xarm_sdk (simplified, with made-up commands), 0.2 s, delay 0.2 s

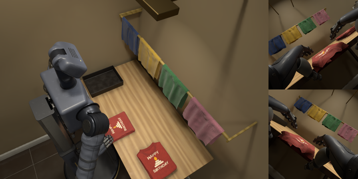R 150 -116 828, 76 21 -61, 59 16 79, 90, tips 16 -6 124, 21 98 125, 4 99 125, -12 100 122, -28 99 105. L 164 37 830, 72 -33 -61, -56 25 -79, 90, tips 15 6 124, 21 -99 125, 4 -99 126, -13 -99 122, -28 -99 105. Base. Camera -44 -658 2248, 36 47 -81, 83 -56 4
right.set_servo_cartesian([150.3, -116.4, 827.7, 127.7, 0.0, 105.1])
right.set_gripper_position(793)
right.move_thumb(15.5, -5.7, 124.0)
right.move_index(20.8, 98.4, 125.0)
right.move_middle(3.9, 99.4, 125.0)
right.move_ring(-12.3, 99.8, 121.7)
right.move_little(-28.1, 99.4, 104.8)
left.set_servo_cartesian([164.0, 36.9, 829.5, -127.6, -0.4, -114.6])
left.set_gripper_position(793)
left.move_thumb(14.6, 5.7, 124.2)
left.move_index(21.1, -99.1, 125.3)
left.move_middle(4.3, -98.7, 125.6)
left.move_ring(-12.6, -99.5, 121.6)
left.move_little(-27.9, -98.9, 105.2)
base.move(0.0, 0.0, 0.0)

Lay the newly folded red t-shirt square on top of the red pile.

right.set_servo_cartesian([153.9, -111.1, 819.8, 128.0, -0.1, 105.1])
right.set_gripper_position(788)
right.move_thumb(15.5, -4.9, 124.0)
right.move_index(20.9, 98.5, 125.0)
right.move_middle(3.9, 98.6, 125.0)
right.move_ring(-12.4, 100.3, 121.8)
right.move_little(-27.0, 96.7, 105.9)
left.set_servo_cartesian([166.5, 32.2, 821.0, -127.7, -0.2, -114.6])
left.move_thumb(14.7, 5.6, 124.3)
left.move_index(21.0, -99.3, 125.3)
left.move_middle(4.3, -98.9, 125.6)
left.move_ring(-12.5, -99.7, 121.5)
left.move_little(-27.5, -99.0, 104.6)
